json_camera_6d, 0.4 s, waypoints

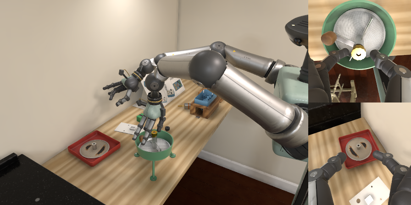R -191 -11 1160, -67 73 -14, -59 -41 69, 50, tips 0 -35 145, 23 102 129, 0 33 146, -23 103 129. L 2 127 1029, 0 88 47, 67 -35 66, 39, tips 0 29 145, 23 -99 132, 0 -27 146, -23 -95 136. Camera 771, -1 -88 -47
{"right": {"position": [-0.191, -0.011, 1.160], "rotation": [-0.451, -0.544, -0.707, -0.595, -0.408, 0.693], "gripper": 0.050, "thumb": [0.000, -0.035, 0.145], "index": [0.023, 0.102, 0.129], "middle": [0.000, 0.033, 0.146], "ring": [-0.023, 0.103, 0.129]}, "left": {"position": [0.002, 0.127, 1.029], "rotation": [-0.743, -0.314, 0.590, 0.669, -0.347, 0.657], "gripper": 0.039, "thumb": [0.000, 0.029, 0.145], "index": [0.023, -0.099, 0.132], "middle": [0.000, -0.027, 0.146], "ring": [-0.023, -0.095, 0.136]}}

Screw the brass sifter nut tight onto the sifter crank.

{"right": {"position": [-0.191, -0.011, 1.160], "rotation": [-0.451, -0.544, -0.707, -0.595, -0.408, 0.693], "gripper": 0.050, "thumb": [0.000, -0.035, 0.145], "index": [0.023, 0.101, 0.130], "middle": [0.000, 0.032, 0.146], "ring": [-0.023, 0.102, 0.129]}, "left": {"position": [0.009, 0.085, 1.001], "rotation": [-0.743, -0.314, 0.591, 0.669, -0.347, 0.658], "gripper": 0.039, "thumb": [0.000, 0.030, 0.145], "index": [0.023, -0.102, 0.129], "middle": [0.000, -0.027, 0.146], "ring": [-0.023, -0.102, 0.129]}}
